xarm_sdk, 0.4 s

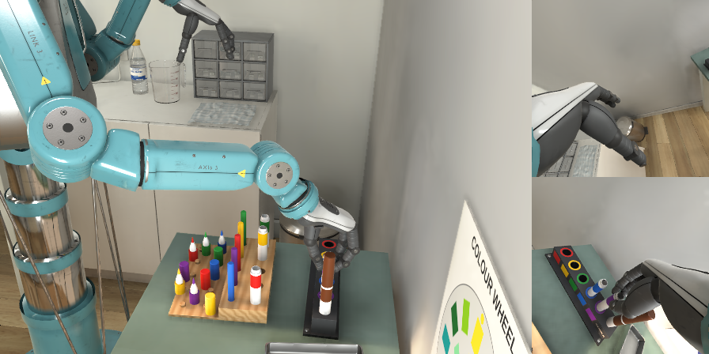R 480 -460 107, 0 0 -100, 99 -13 0, 10, tips 15 35 124, 24 60 125, 6 60 125. L 403 71 340, 0 0 -100, -100 0 0, 96, tips 15 12 123, 21 -106 124, 4 -106 125. Base. Camera 135 -1096 630, 30 84 -45, 94 -33 2
right.set_servo_cartesian([480.1, -459.7, 107.5, 179.8, 0.1, 82.4])
right.set_gripper_position(91)
right.move_thumb(15.1, 34.7, 124.1)
right.move_index(23.7, 60.2, 125.2)
right.move_middle(6.3, 59.7, 124.9)
left.set_servo_cartesian([403.5, 70.6, 340.0, 180.0, 0.0, -90.0])
left.set_gripper_position(850)
left.move_thumb(15.2, 12.0, 123.1)
left.move_index(21.2, -105.7, 124.2)
left.move_middle(4.1, -106.2, 125.3)
base.move(0.0, 0.0, 0.0)

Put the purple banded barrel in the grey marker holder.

right.set_servo_cartesian([479.3, -460.7, 96.5, 179.7, 0.1, 82.4])
right.set_gripper_position(0)
right.move_thumb(16.1, 47.9, 119.9)
right.move_index(22.5, 54.0, 123.1)
right.move_middle(6.0, 53.4, 122.0)
left.set_servo_cartesian([403.4, 70.7, 340.0, 180.0, 0.0, -90.0])
base.move(-0.3, -0.1, 0.0)
